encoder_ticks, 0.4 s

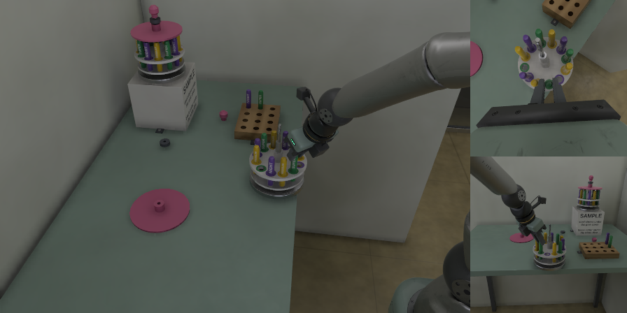R joints 39 4 -5 129 -9 18 14, 365 -330 131, 32 -38 -87, -77 -64 0, 15. Torso joints 463. Base. Camera 378 486 767, 13 -77 -62, -99 -15 -2
2489,2090,1988,3515,1942,2250,2211,15,463,0,0,2048

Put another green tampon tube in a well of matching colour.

2488,2097,1986,3522,1937,2237,2216,14,463,0,0,2048
